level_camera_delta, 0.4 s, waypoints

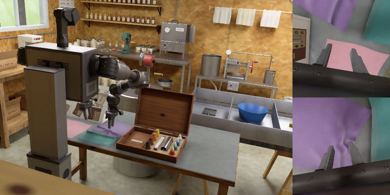R -209 871 1855, -6 100 2, -37 0 -93, 35. L -388 833 1908, 16 99 -6, -37 0 -93, 46. Base. Camera 924, 2 32 95, 100 -6 0

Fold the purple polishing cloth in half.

R552500498501517502504 L578523525502517502500 B500500500
